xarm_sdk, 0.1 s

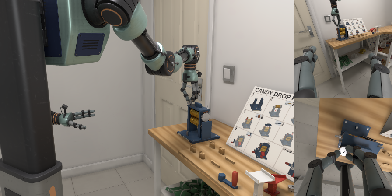R 649 -225 1037, 0 -1 -100, -31 -95 1, 11, tips 0 -15 145, 12 14 147, -12 14 147. L 373 226 931, 44 -90 -2, -88 -43 -19, 126, tips 0 75 145, 12 -74 147, -12 -74 147. Base. Camera -523 -693 1339, 83 51 -23, 52 -85 -2
right.set_servo_cartesian([648.5, -225.1, 1036.9, 179.3, -0.5, -17.9])
right.set_gripper_position(75)
right.move_thumb(0.0, -14.5, 145.4)
right.move_index(11.5, 14.0, 147.2)
right.move_middle(-11.5, 13.5, 146.7)
left.set_servo_cartesian([372.5, 226.2, 931.1, -94.9, -78.8, -149.1])
left.set_gripper_position(850)
left.move_thumb(0.0, 75.1, 145.4)
left.move_index(11.5, -74.1, 146.5)
left.move_middle(-11.5, -74.1, 146.5)
base.move(0.0, 0.0, 0.0)

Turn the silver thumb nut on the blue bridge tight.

right.set_servo_cartesian([647.8, -224.3, 1031.0, 180.0, -0.3, -45.9])
right.set_gripper_position(83)
right.move_thumb(0.0, -14.4, 144.9)
right.move_index(11.5, 13.6, 147.1)
right.move_middle(-11.5, 16.0, 148.6)
left.set_servo_cartesian([373.1, 226.2, 930.9, -95.2, -78.8, -148.8])
base.move(0.0, 0.2, 0.0)
